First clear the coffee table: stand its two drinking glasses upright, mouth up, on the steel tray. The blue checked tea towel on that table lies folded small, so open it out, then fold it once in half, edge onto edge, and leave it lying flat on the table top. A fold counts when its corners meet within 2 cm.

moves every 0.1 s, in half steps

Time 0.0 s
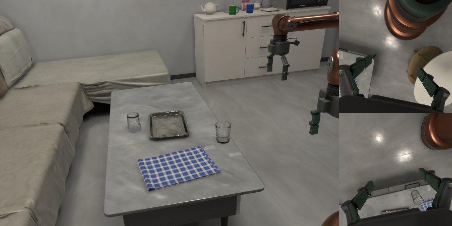C526 R630628604500600500516500401138e719557588 L617632445500600500516500401138e620572355

R500500500500500500467 L500500500500500500460
R487500496501502501500 L490502499500504500460
R467504492500504503500 L472506499500512500460
R433508482499508507500 L442510496500524500460
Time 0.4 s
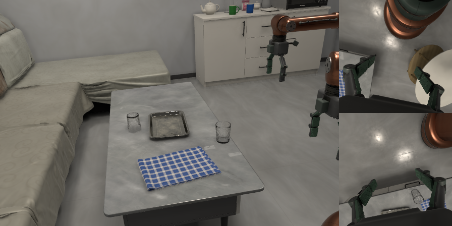C526 R629628604499600500515500401124e717558588 L616633445500600500514500401127e619572355

R397514474498512511500 L411516495500538500460
R368518467498516514500 L382520493500548500460
R351522462498518517500 L364524493500556500460
R342522460500518518500 L355526493501560501460
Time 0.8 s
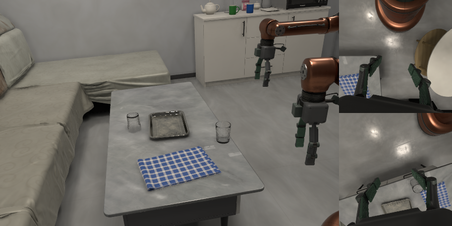C526 R607632598492600499506500400105e704564590 L596636444501600499485499401087e616566356

R341522459500518518500 L352526494501562501460
R338520459501518520500 L352526494501562501460
R339520460501520520500 L350526494501562501500e470462551
R338522459501520520500 L357526495501560501500e472466558
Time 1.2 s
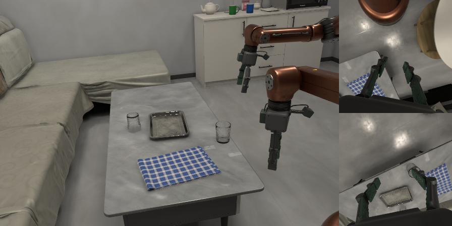C526 R580635592482598501495500400105e684571589 L572641443501600500452500412051e611560362

R339522457501520520500 L365524494501558501500
R339522457502518518500 L389520494500548503500
R339522457504518520500 L415514496500536503500
R339522457504518520500 L449508497500524503500
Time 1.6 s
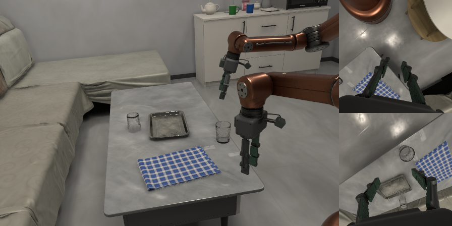C526 R554639585473596504484500401105e663579583 L554644442501600500431501428042e607556373

R338522459504520520500 L473504500
R338522459504520520500
R339522457504520520500
R341522459507518519500
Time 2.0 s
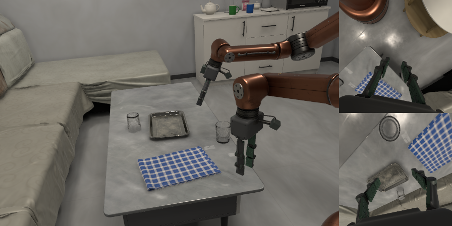C526 R527643579465593509473500404105e642584571 L552645442500600500428500430042e607556375

R341522459507518519500 L501500499
R343522459508518518500
R351522460507518517500
R374518464506516514500
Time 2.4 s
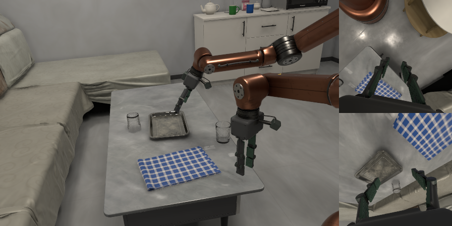C526 R504646574458590516465500406105e621583554 L552645442500600500428500430042e607556375

R404514472505512512500
R440508483
R470506492503504506500
hold
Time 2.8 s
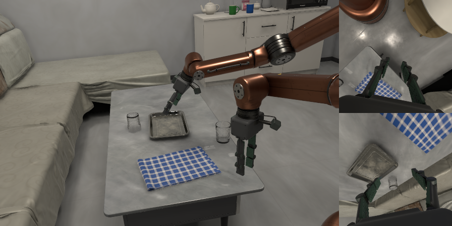C526 R491648570455587520460500408105e608578542 L552645442500600500428500430042e607556375

hold
R503500500
hold
hold
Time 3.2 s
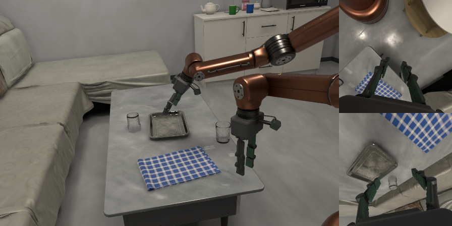C526 R491648570455587520459500409105e608578542 L552645442500600500428500430042e607556375

hold
R500498500
hold
Re505510507 L500498500e497502494
Le494506492
Re508524515 Le492508488
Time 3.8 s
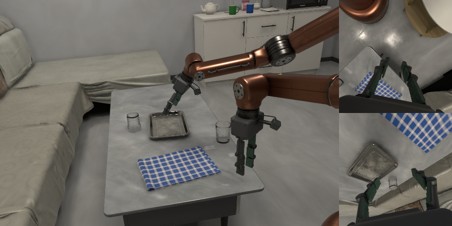C526 R491648570455587520459500409105e608579543 L552645442500600500428500430042e607556375

R500496500e507526517 Le491510486
Re507528517 L501496499e491512486
Re505532518 Le489516485
Re505534518 Le486518485
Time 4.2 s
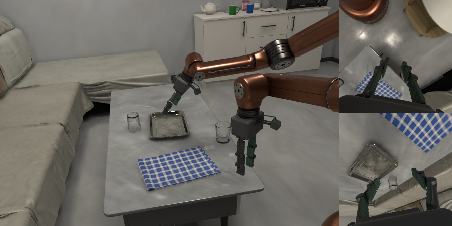C526 R491648570455587520459500409105e609584545 L552644442500600500428500430042e605558372

Re505538521 L500498500e485520484
Re504540522 Le484522482
Re504544522 Le484524482
Re501544523 Le482526481
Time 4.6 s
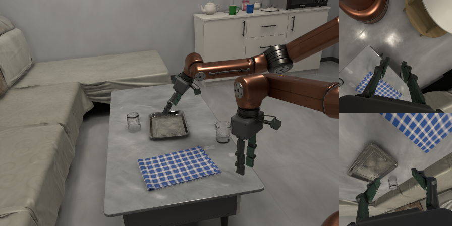C526 R491648570455587520459500409105e610590549 L552644442500600500428500430042e603562370

R500496500e501546523 Le481528480
Re500548524 Le479530481
Re498550523 Le476530481
Re497550524 Le476532481
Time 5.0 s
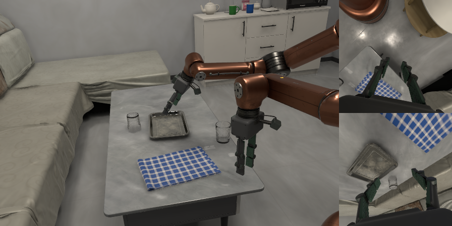C526 R491648570454587520459500409105e610598553 L552644442500600500428500430042e599567366

Re496550523 Le476532481
Re493548523 Le475534483
Re491548522 L500496500e475534483
Re490548520 Le474536484
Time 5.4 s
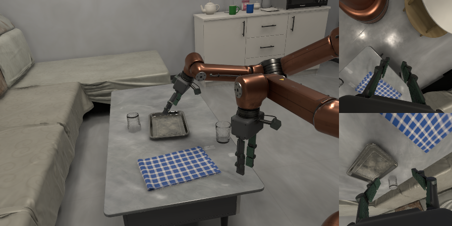C526 R491648570454587520459500409105e609606556 L552644442500600500428500430042e595572363

Re490548520 Le474536484
Re488548519 Le472536486
Re488546519 Le474536487
Re487544518 Le473536489
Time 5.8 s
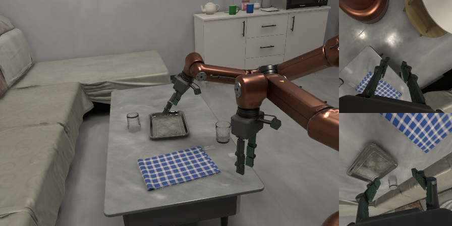C526 R491648570454587520459500409105e607614560 L552644442500600500428500430042e591578361

Re485544516 Le474536490
Re485542516 Le473536492
Re484542515 Le473536492
Re484542515 L500500500e473534492
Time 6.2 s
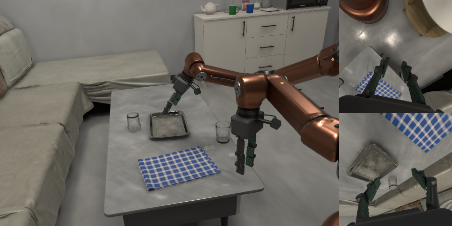C526 R491648570454587520459500409105e605621562 L552644442500600500428500430042e586584359

R500498500500500500500e482542514 Le471536493
R500500500e482542514 Le471536493
Re481540515 Le470536494
Re479540514 L501500499e470536494
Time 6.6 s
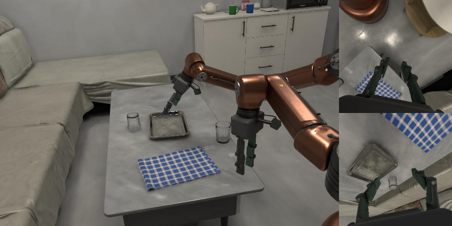C526 R491648570454586520459500409105e602628565 L552644442500600500428500430042e582590358

Re478540512 Le470536497
R501500499e477540511 Le470536497
Re479536511 Le472532499
R501500499e481530510 L500500500e476528500
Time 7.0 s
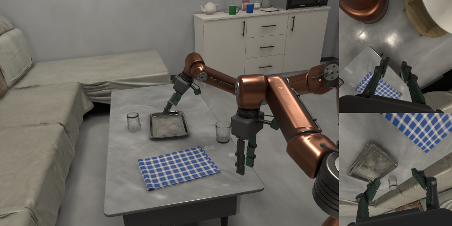C526 R491648570454587520459500409105e598635567 L552644442500600500428500430042e577596357

Re483524507 Le479524500
Re485522505 Le482522502
Re488520505 Le483520501
R500502500e489518503 Le486518501
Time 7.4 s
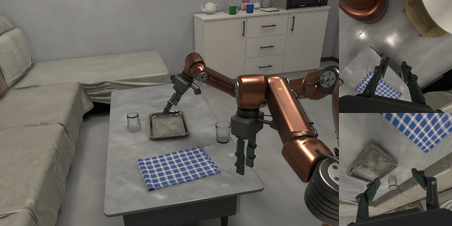C526 R491648570454587520459500409105e596639568 L552644442500600500428500430042e573600357

Re490514505 Le489514501
R500500500 L501500501
Re493510502 Le492510500
hold
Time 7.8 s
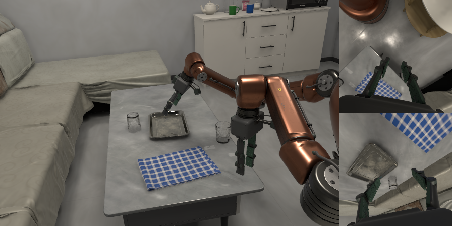C526 R491648570454587520459500409105e594641569 L552644442500600500428500430042e572601357

L501502499
hold
hold
hold
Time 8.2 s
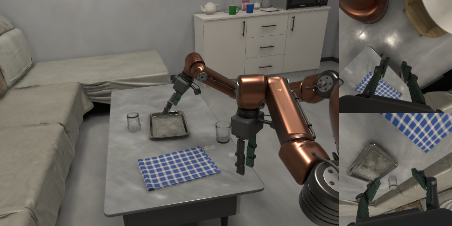C526 R491648570454587520459500409105e594641569 L552644442500600500428500430042e571602357

hold
E505497
E523485
E547470
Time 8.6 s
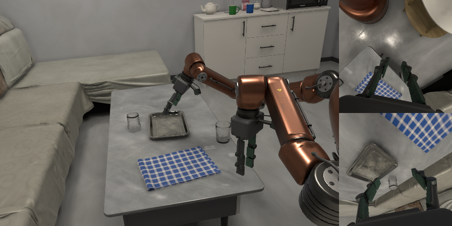C526 R491648570454587520459500409105e594641569 L552645442500600500428500430042e571602357

L500500500 E562461
E555465
hold
hold
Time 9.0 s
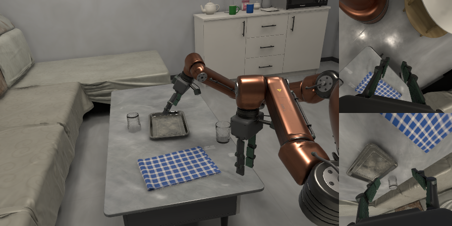C526 R491648570454587520459500409105e594641569 L552645442500600500428500430042e571602357

hold
hold
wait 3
R490508511504498507500
R477518524507498515500
